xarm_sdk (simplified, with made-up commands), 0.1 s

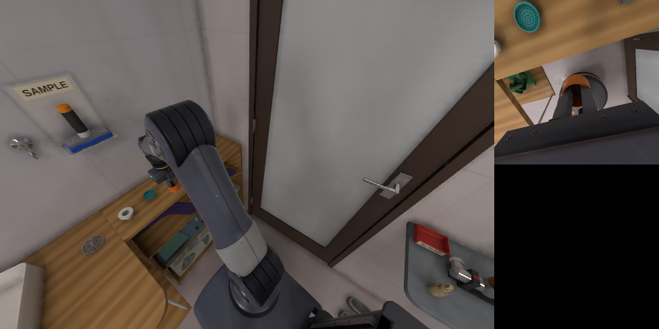R 545 -1 135, 0 0 -100, 14 -99 0, 18. Base. Camera 0 93 700, 50 -51 -70, -71 -70 0
arm.set_servo_cartesian([544.7, -1.0, 135.1, 179.9, 0.0, 8.1])
arm.set_gripper_position(139)
base.move(0.0, 0.0, 0.0)

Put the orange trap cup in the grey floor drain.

arm.set_servo_cartesian([544.6, -0.7, 135.2, 179.8, -0.1, 8.1])
arm.set_gripper_position(177)
base.move(2.1, -11.0, 0.0)
